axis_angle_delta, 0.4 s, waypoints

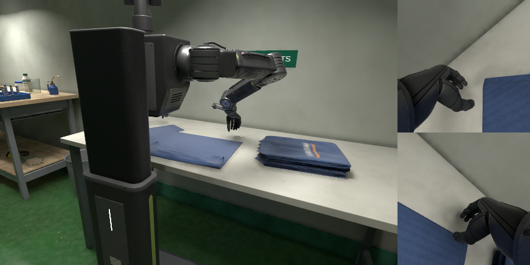R 569 -178 70, -2 1 -100, 99 -16 -2, 33, tips 13 16 104, 18 62 105, 3 62 105, -11 63 102, -24 64 92. L 682 318 68, -2 0 -100, -100 -5 2, 33, tips 12 -16 105, 18 -62 105, 3 -62 105, -10 -63 102, -23 -64 92. Base. Camera -581 -462 408, 88 37 -30, 39 -92 1

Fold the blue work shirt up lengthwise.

right position: -0.9 -5.3 -2.6; rotation: 0.01 0.13 -0.99 16.6; gripper: 3.3; thumb: 0.0 0.1 0.0; index: 0.0 0.0 0.0; middle: 0.0 0.0 0.0; ring: 0.0 0.1 0.0; little: 0.0 0.0 0.0
left position: 2.6 -4.9 -2.5; rotation: -0.03 0.20 0.98 11.8; gripper: 3.3; thumb: 0.0 0.0 0.0; index: 0.0 0.0 0.0; middle: 0.0 0.0 0.0; ring: 0.0 0.0 0.0; little: 0.0 0.0 0.0
base: 0.0 0.0 0.0
